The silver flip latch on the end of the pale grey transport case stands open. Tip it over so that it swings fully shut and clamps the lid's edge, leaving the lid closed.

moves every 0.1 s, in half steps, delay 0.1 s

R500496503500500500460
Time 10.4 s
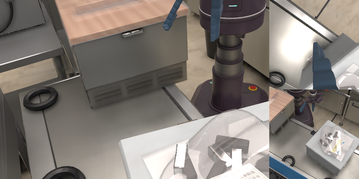C536 R536609452500600501592500460116e552501500

R494510498493500502460
R486530492485500506460
R482542487477500510460
R480544483470500513460
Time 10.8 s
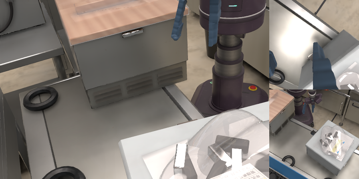C536 R534614450498600493592499460075e553501501

R481540485468500513460
R480536487466500515460
R481532488465500516473
R481530488465502516500
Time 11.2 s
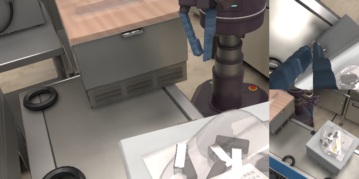C536 R529624447490595471592497461000e555503504

R480530490467502517500
R482532491470502517500
R486532492468502516500
R483532490467502517500
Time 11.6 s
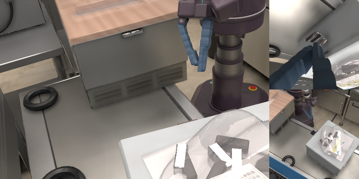C536 R525632444481584449592497461000e548510509

R484532491468500516500
R482532487466500515500
R483538490465500513500
R481540488465500513500
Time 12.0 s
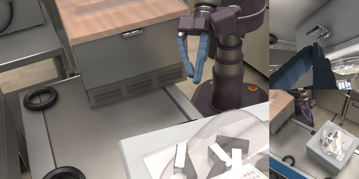C536 R521640442472567431592498461000e537527514

R483538490470502513500
R486530492477502510500
R491518496485500506500
R494504501
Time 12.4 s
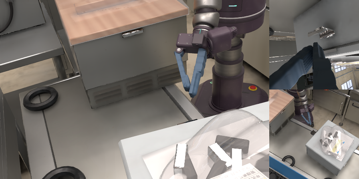C536 R518648439468552421592498461000e534549514

hold
hold
R502498501
hold
hold
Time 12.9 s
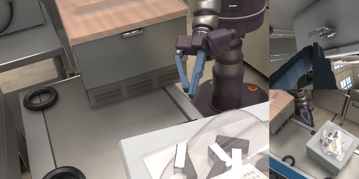C536 R517648439468550420592498462000e533551514

R500496503
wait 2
R500500500
R497522498
R492548494
R490568493
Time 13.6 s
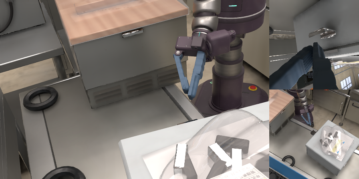C536 R517650439468550420592498462000e533553513

R490574493
R490570490
R494562488
R493538472500502500500
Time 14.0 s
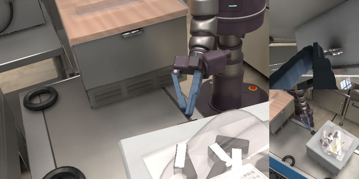C536 R514667436468550419593497462000e536569508

R496524459
R497490455
R501466463
R499448474
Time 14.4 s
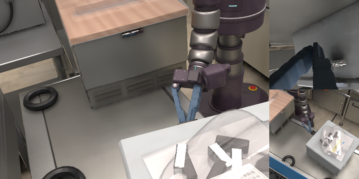C536 R513672428468550419592497462000e541575503

R500436483
R502434484
R503444482
R507452475
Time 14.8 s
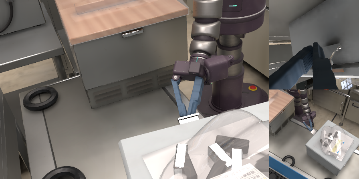C536 R513661424468550420592498461000e541564502

R509464469
R509476469
R508484473
R507490478
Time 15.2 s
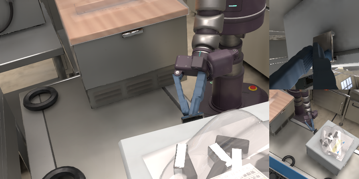C536 R514653418468550420592497461000e544557500

R505494484
R503494492
hold
R501496498
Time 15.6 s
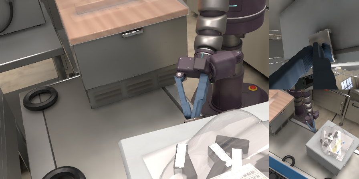C536 R515653414468550420592497461000e546557498

hold
R502494501500500500540
R501486518500500500540
R501478538499500502540
R501470558499500502540
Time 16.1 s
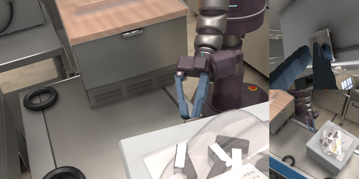C536 R515652415467550420592498461017e545556499

R500462573500500500540
R500458580498498499540
R500460580498498499540
R500462576498498499527
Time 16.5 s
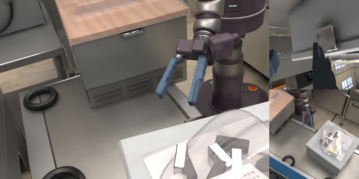C536 R516644430467550420592498460089e538548508

R500468566
R498474546
R501484531
R501490516
